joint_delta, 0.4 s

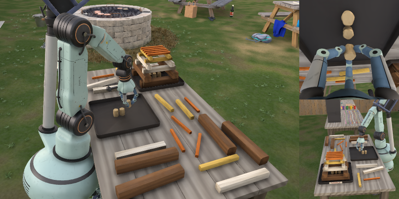R joints -22 -13 135 -9 40 -17, 293 109 75, 12 3 -99, 70 70 11, 23, tips 0 -19 147, 18 10 146, -17 9 146. Torso joints 80. Base. Camera -246 -858 763, 49 70 -52, 82 -57 2

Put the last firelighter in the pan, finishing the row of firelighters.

R510542530489427506485t500506498i493496497m507496497 B500500500
